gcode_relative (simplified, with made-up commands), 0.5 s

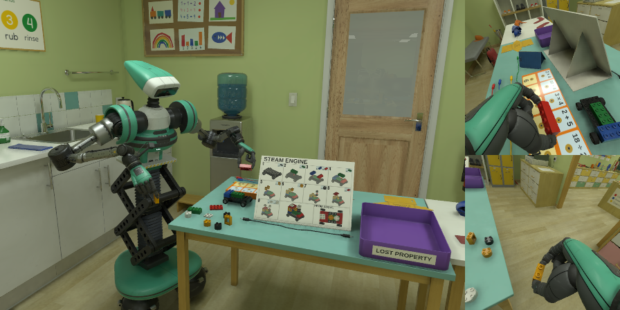R 460 -303 154, 17 38 -91, 91 -42 0, 15, tips 15 27 124, 16 67 125, 6 45 62, -10 43 56, -22 42 51. L 457 300 153, 18 -39 -90, -91 -42 0, 38, tips 14 -10 124, 14 -82 125, 6 -45 63, -10 -43 56, -22 -42 50. Base. Camera 1620 -1143 655, -64 73 -23, 75 66 1

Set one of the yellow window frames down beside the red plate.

T1 G91 G1 X0.0 Y0.0 Z0.0 A0.0 B0.0 C0.0 S0.0
T1 M100 (thumb) 1.2 -0.2 0.8
T2 G91 G1 X9.6 Y-11.5 Z-5.1 A3.7 B1.6 C-8.2 S23.2
M100 (base) 0.1 0.4 0.0
